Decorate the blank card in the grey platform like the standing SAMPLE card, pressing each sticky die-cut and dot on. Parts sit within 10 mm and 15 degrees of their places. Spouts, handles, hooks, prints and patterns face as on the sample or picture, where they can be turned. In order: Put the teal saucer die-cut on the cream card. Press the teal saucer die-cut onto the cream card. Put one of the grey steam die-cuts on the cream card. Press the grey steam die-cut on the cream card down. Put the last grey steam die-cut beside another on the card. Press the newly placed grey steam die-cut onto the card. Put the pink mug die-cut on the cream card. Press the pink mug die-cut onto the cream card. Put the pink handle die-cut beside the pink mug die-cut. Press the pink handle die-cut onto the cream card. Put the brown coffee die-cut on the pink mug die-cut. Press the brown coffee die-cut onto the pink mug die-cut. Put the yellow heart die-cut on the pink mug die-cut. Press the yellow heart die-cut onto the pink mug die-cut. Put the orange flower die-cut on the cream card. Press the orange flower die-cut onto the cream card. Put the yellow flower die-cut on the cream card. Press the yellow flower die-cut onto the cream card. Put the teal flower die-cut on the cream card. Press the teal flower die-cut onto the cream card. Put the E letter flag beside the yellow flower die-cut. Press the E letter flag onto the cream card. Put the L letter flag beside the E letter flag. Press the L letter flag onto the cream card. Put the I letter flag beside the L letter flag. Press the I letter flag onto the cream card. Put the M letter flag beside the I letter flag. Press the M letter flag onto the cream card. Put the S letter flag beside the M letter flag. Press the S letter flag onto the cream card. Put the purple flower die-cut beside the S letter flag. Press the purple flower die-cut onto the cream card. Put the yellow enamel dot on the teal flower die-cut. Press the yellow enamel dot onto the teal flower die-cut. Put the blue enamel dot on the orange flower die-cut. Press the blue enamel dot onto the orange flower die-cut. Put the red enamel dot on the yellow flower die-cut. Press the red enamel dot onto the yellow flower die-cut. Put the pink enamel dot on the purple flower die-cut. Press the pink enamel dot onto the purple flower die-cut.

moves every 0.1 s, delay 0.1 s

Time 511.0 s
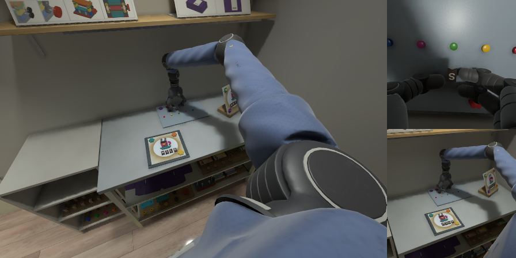C543 R471666486500600499407499462021t500478659i515521660m485521660e542544409

hold
hold
R499504498
R499508498
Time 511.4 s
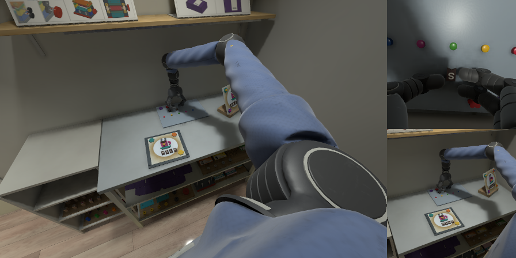C543 R470666486500600500408500461021t500478659i515521660m485521660e542544409

R499509498
R500508498
R500506498
R500503498
